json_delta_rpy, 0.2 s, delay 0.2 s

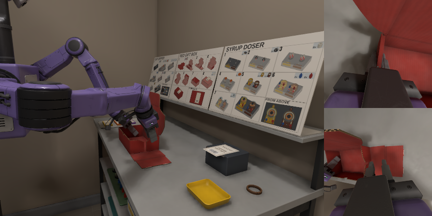R 569 -186 961, 35 34 -87, 16 -94 -31, 23. L 573 111 889, 63 3 -77, 5 -100 0, 13. Base. Camera 311 -922 1225, 37 91 -18, 93 -38 2

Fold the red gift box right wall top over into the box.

{"right": {"position": {"x": -1.7, "y": -35.6, "z": -10.7}, "rotation": {"roll": 6.1, "pitch": 4.2, "yaw": 2.2}}, "left": {"grip": 0.04}}
